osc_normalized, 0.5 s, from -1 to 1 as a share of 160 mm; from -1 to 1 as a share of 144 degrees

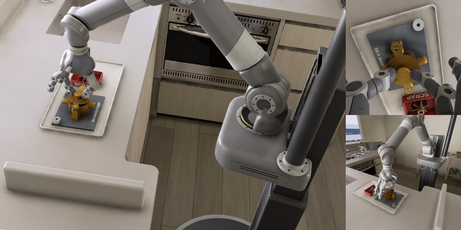R 685 -11 95, 1 0 -100, 99 -11 1, 24, tips 0 -25 175, 30 95 176, 0 22 177, -30 95 177. Camera 109 1155 1150, 15 -74 -66, -95 -29 11

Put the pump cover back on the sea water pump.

[0.000, 0.000, -0.057, 0.000, 0.000, 0.000, 0.96, 0.000, -0.207, 0.090, 0.000, 0.000, 0.000, 0.000, 0.282, 0.167, 0.000, 0.000, 0.000]
